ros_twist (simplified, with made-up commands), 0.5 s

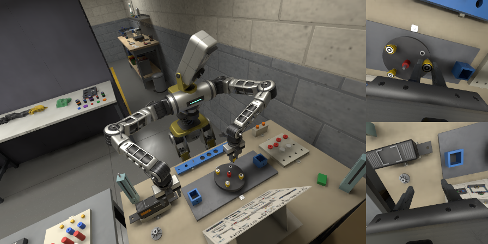R 463 -353 952, -1 0 -100, 1 100 0, 69. L 398 52 893, 0 1 -100, 1 100 1, 23. Base. Camera 886 -368 1685, -75 26 -61, 43 89 -16

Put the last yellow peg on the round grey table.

right_twist: {linear: {x: 0.033, y: -0.203, z: -0.170}, angular: {x: 0.00, y: 0.00, z: 0.00}}
right_gripper: {position: 0.069}
left_twist: {linear: {x: -0.004, y: -0.020, z: -0.047}, angular: {x: 0.00, y: 0.00, z: 0.00}}
left_gripper: {position: 0.011}
cmd_vel: {linear: {x: 0.000, y: 0.000}, angular: {z: 0.000}}
